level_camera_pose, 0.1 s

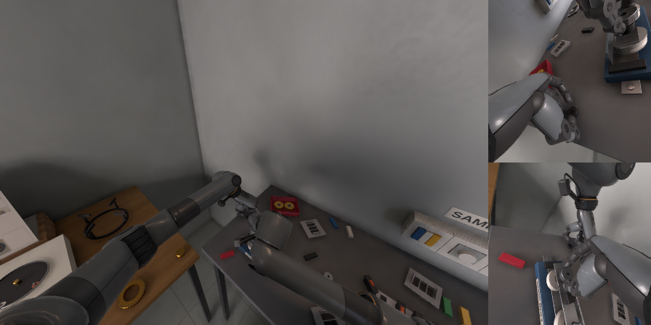R 40 537 345, 1 100 1, -16 0 99, 7, tips 11 30 122, 25 63 124, 6 44 66, -13 41 58. L 19 609 496, 0 100 0, -100 0 4, 14, tips 17 -25 107, 26 -67 109, 6 -44 75, -13 -40 67. Base. Camera 620, 0 54 84, 100 0 0
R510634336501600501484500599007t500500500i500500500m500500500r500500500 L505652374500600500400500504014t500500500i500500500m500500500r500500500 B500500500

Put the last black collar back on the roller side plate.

R510634336501600500484500599000t513535485i497466482m500501498 Lm500500499
